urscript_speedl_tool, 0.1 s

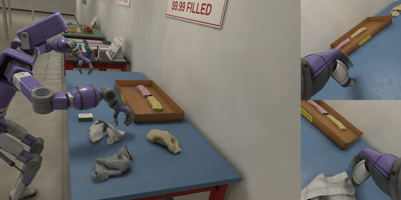R -85 627 1174, -3 100 4, 85 0 53, 36, tips 15 22 124, 21 72 126, 4 73 125, -13 73 122. L -426 531 1721, 1 100 -7, -98 0 -19, 39, tips 15 -20 124, 21 -74 125, 4 -74 125, -13 -74 122. Base. Camera 694, 5 37 93, 99 -12 0

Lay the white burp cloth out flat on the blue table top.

speedl(in_tool([-0.002, 0.000, 0.030, 0.00, 0.00, 0.00]), a=5) # right
rq_move(161) # right
set_thumb([0.000, 0.000, 0.000]) # right
set_index([0.000, 0.000, 0.000]) # right
set_middle([0.000, 0.000, 0.000]) # right
set_ring([0.000, 0.000, 0.000]) # right
speedl(in_tool([0.000, 0.000, 0.000, 0.00, 0.00, 0.00]), a=5) # left
rq_move(151) # left
set_thumb([0.000, 0.000, 0.000]) # left
set_index([0.000, 0.000, 0.000]) # left
set_middle([0.000, 0.000, 0.000]) # left
set_ring([0.000, 0.000, 0.000]) # left
set_base([0.000, 0.000, 0.00])
